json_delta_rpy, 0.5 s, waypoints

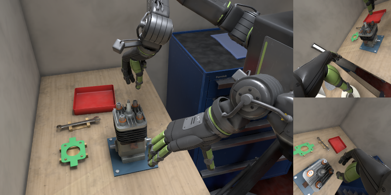R 439 -228 272, -1 3 -100, 20 -98 -3, 28, tips 15 25 125, 24 66 126, 6 68 125, -10 40 66, -21 39 60. L 453 112 276, 0 0 -100, -78 62 0, 96, tips 15 12 123, 21 -106 124, 4 -106 125, -13 -107 122, -28 -104 102. Base. Camera 667 438 706, -31 -76 -57, -93 38 0

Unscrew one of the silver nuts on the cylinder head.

{"right": {"position": {"x": -4.9, "y": 7.4, "z": -22.9}, "rotation": {"roll": 0.4, "pitch": 0.0, "yaw": -27.3}, "grip": 0.18, "thumb": {"thumb_x": 0.0, "thumb_y": 5.3, "thumb_z": -0.6}, "index": {"index_x": -0.5, "index_y": -2.8, "index_z": -0.5}, "middle": {"middle_x": 0.0, "middle_y": -3.6, "middle_z": -0.5}, "ring": {"ring_x": 0.0, "ring_y": 0.0, "ring_z": -1.0}, "little": {"little_x": 0.0, "little_y": 0.0, "little_z": -1.0}}, "left": {"position": {"x": 0.0, "y": 0.2, "z": 0.0}}, "base": {"forward": 0.0, "left": 0.1, "turn_left": 0.0}}
